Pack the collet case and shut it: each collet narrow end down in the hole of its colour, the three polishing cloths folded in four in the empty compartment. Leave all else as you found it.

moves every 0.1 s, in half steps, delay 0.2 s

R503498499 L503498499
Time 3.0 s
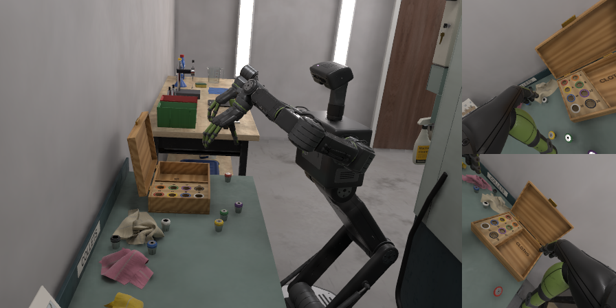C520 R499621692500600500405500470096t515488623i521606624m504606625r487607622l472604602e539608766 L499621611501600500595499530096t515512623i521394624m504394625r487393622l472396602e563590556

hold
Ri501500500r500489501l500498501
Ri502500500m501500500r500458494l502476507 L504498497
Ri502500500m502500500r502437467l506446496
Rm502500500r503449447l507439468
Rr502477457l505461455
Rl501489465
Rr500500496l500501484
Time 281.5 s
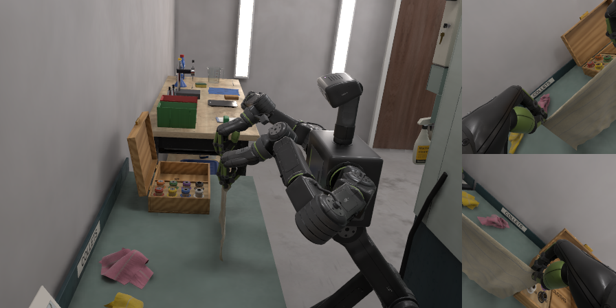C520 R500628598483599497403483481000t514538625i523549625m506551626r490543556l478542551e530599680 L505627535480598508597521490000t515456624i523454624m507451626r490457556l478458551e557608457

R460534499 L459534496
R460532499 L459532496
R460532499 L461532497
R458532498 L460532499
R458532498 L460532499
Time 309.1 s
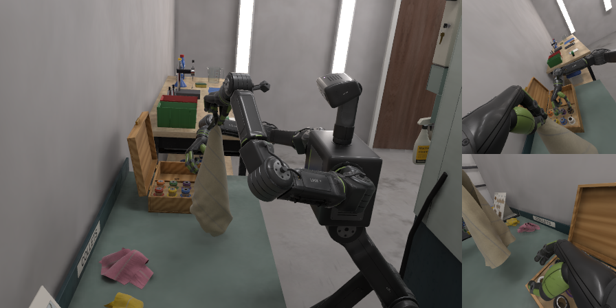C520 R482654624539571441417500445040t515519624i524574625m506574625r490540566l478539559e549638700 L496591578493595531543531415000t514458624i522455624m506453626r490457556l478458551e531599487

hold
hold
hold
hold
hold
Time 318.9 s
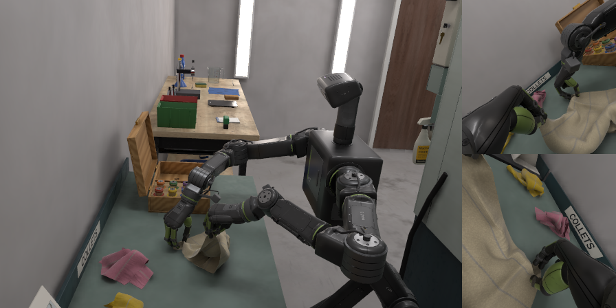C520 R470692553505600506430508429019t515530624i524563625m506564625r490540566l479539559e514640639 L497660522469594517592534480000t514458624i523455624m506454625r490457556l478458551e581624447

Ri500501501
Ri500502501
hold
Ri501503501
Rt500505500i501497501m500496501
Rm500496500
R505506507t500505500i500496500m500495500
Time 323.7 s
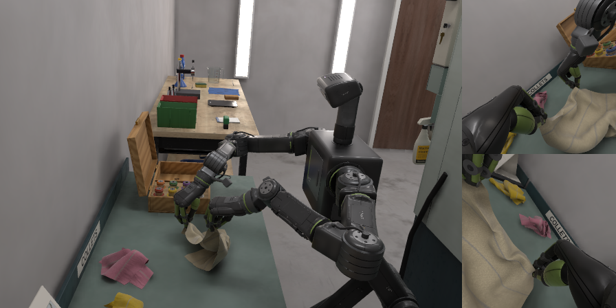C520 R475674561495600498420495441000t514542625i524550626m505545624r490543556l478542551e515633653 L498654523470594516593532481000t514458624i523455624m506454625r490457556l478458551e578622448

R519446536498510504500e505470532 L505456512497496496500
R520444534498510504500 L505456512
R521446532499510502500 L507458513498498495500
R520442534499510502500 L507456513498496495500
R522444535499508502500 L507456513
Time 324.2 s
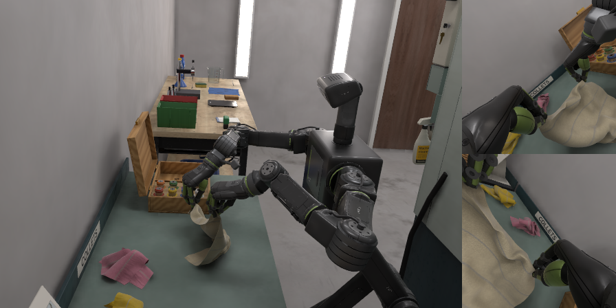C520 R480660570492600496415491448000t514542625i524550626m505545624r490543556l478542551e516626661 L499643526473595513594529483000t514458624i523455624m506454625r490457556l478458551e572617450

R525446534499508502500 L507456513499498497500
R525446534499510502500 L507458513497498496500
R528448533498510504500 L508458514497496496500
R529448531498510504500 L509456512497496496500
R531448531499510502500 L511456513500496496500
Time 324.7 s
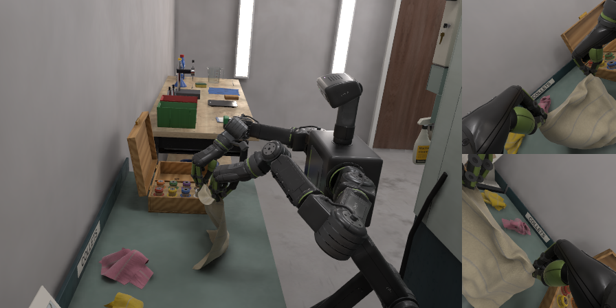C520 R485645579490599496411489456000t514542625i524550626m505545624r490543556l478542551e519618667 L500632529476597511596525485000t514458624i523455624m506454625r490457556l478458551e566611453

R533448532499510502500t505534483 L511458513500496496500
R531448531500510504500 L509456512497498496500
R529448530500510504500 L509458512497498496500
R529452530499510502500 L509460512497496496500
R527458526499508502500 L509464512
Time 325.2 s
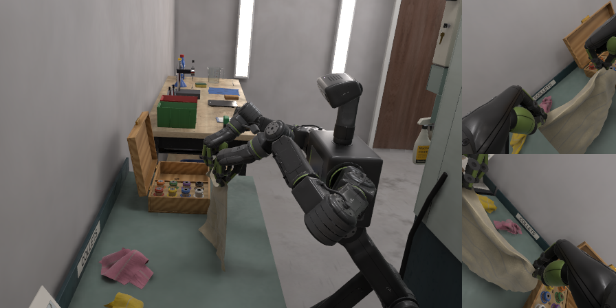C520 R493631587486599496407485465000t515543625i524550626m505545624r490543556l478542551e522610671 L503620531480598509597521487000t514458624i523455624m506454625r490457556l478458551e560605456

R524462522499508502500 L508468511499498497500
R519468519499506502500 L507474508499498497500
R516474516500504500500 L508478507499498497500
R514480512500504500500 L506482506
R510486507e506486506 L503486504
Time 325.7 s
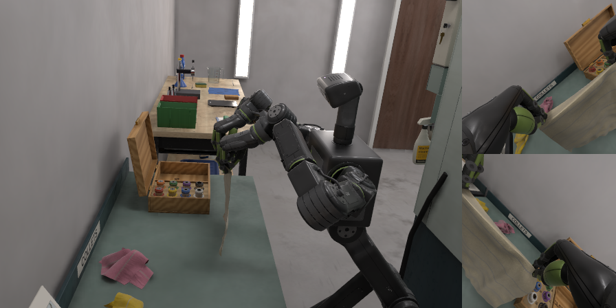C520 R499622592484599496406483472000t515543625i524550626m505545624r490543556l478542551e524605674 L504613534482598507598518489000t514458624i523455624m506454625r490457556l478458551e557600460

R504490505
R504496502
hold
L504498500
hold
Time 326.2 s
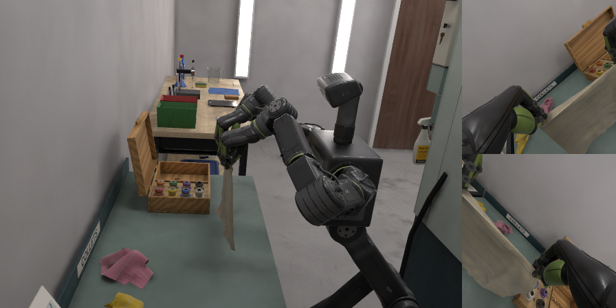C520 R500619594484599496405483473000t515543625i524551626m505545624r490543556l478542551e525602674 L505610534483598507598518490000t515458624i523455624m506454625r490457556l478458551e556598461

hold
L502498501
hold
hold
hold
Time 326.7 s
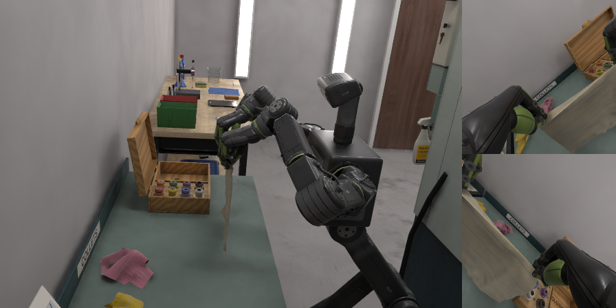C520 R500619594484599496405483473000t515543625i524551626m505545624r490543556l478542551e525602674 L505610534483598507598518490000t515458624i523455624m506454625r490457556l478458551e557598461

hold
hold
hold
hold
hold
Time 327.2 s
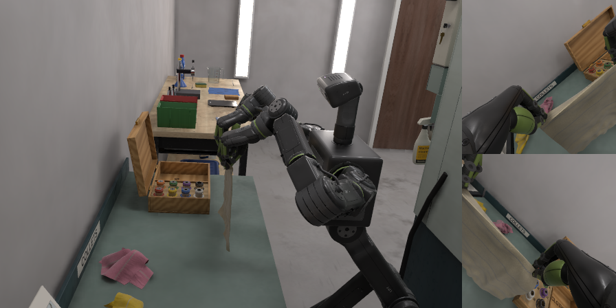C520 R500619594484599496405483473000t515543625i524551626m505545624r490543556l478542551e525602674 L505610534483598507598518490000t515458624i523455624m506454625r490457556l478458551e556598461

hold
hold
hold
hold
hold
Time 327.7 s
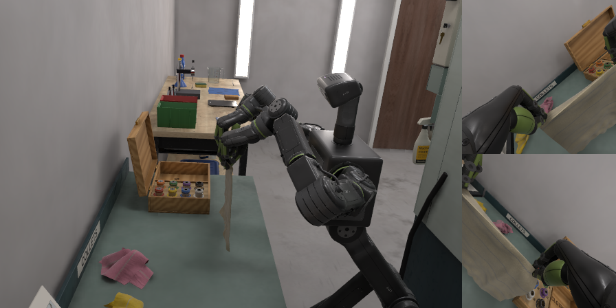C520 R500619594484599496405483473000t515543625i524551626m505545624r490543556l478542551e525602674 L505610534483598507598518490000t515458624i523455624m506454625r490457556l478458551e556598461

hold
hold
hold
hold
hold
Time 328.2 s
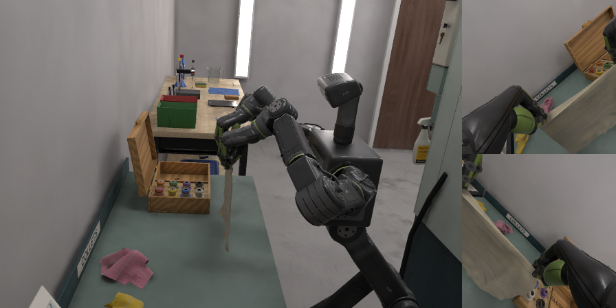C520 R500619594484599496405483473000t515543625i524551626m505545624r490543556l478542551e525602674 L505610534483598507598518490000t515458624i523455624m506454625r490457556l478458551e556598461

hold
hold
hold
hold
hold
